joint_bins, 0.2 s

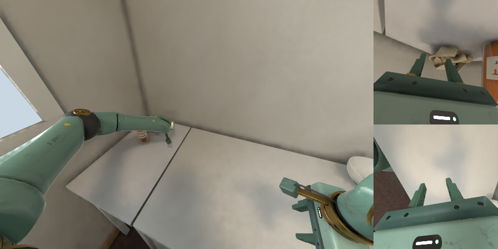R joints 100 53 -87 142 113 -112 35, 384 -186 181, 24 0 -97, 97 1 24, 50. L joints 93 41 -110 73 53 -62 -70, 708 388 72, 64 37 -67, -50 87 0, 49. Torso joints 256. Base. Head 22 36. Camera 182 33 551, 75 30 -59, 37 -93 0

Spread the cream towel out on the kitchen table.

128 128 128 128 128 128 128 116 127 125 128 121 129 132 124 114 128 128 128 128 128 128
